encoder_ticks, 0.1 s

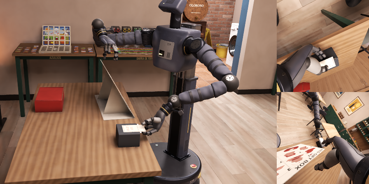R joints 76 43 -52 101 107 -80 -39, 497 -102 349, 13 15 -98, -8 99 14, 83, tips 15 -3 125, 24 96 126, 6 96 125, -10 41 66, -22 39 60. L joints 35 66 -66 107 19 -31 -123, 580 306 77, 97 -25 -5, 5 -1 100, 30, tips 15 -24 124, 24 -69 126, 6 -69 125, -10 -40 66, -21 -39 60. Torso joints 683. Base. Camera 1564 1301 790, -64 -68 -35, -74 67 5
2914,2535,1460,3200,3267,1139,1603,83,15,-3,125,24,96,126,6,96,125,-10,41,66,-22,39,60,2447,2794,1297,3266,2259,1691,643,30,15,-24,124,24,-69,126,6,-69,125,-10,-40,66,-21,-39,60,683,0,0,2048

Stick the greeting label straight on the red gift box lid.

2914,2535,1460,3201,3267,1139,1603,83,14,-3,124,24,96,126,6,96,125,-10,41,66,-21,39,60,2447,2794,1297,3266,2259,1691,643,24,15,-28,124,24,-63,126,6,-64,125,-10,-40,66,-21,-39,59,683,0,0,2048
